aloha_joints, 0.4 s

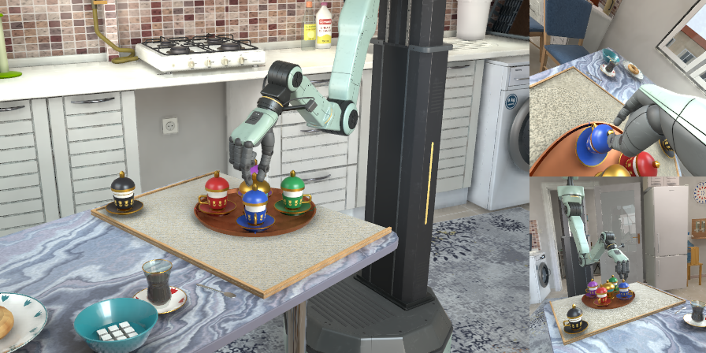R joints -25 14 111 -7 -87 9, 599 234 144, 3 1 -100, 97 24 3, 9, tips 20 36 148, 21 76 150, 7 52 89, -13 49 79. Torso joints 616. Base. Camera 1379 1518 671, -50 -80 -33, -85 53 0
[-0.431, 0.253, 1.942, -0.115, -1.524, 0.150, 0.08, 0.020, 0.036, 0.148, 0.021, 0.076, 0.150, 0.007, 0.052, 0.089, -0.013, 0.049, 0.079, 0.616, 0.000, 0.000, 0.000]

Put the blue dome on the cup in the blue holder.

[-0.573, 0.320, 1.973, -0.198, -1.653, 0.245, 0.25, 0.020, 0.022, 0.148, 0.020, 0.090, 0.150, 0.007, 0.052, 0.089, -0.013, 0.049, 0.079, 0.616, 0.000, 0.000, 0.000]
